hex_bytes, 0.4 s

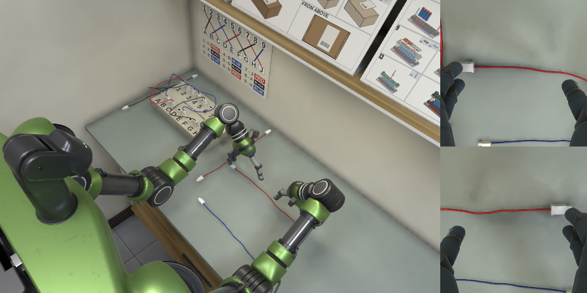R 239 1165 710, -9 99 10, 64 14 -75, 123, tips 0 -71 146, 12 69 147, -12 69 147. L 93 1165 896, 10 99 -10, 72 -14 -67, 122, tips 0 70 145, 12 -69 147, -12 -69 147. Base. Camera 1218, 0 76 65, 100 0 0

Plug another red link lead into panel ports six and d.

83178A85A81580C7E108780080080080080080080080080080885485D800800800092800800800800800800800800800800800800
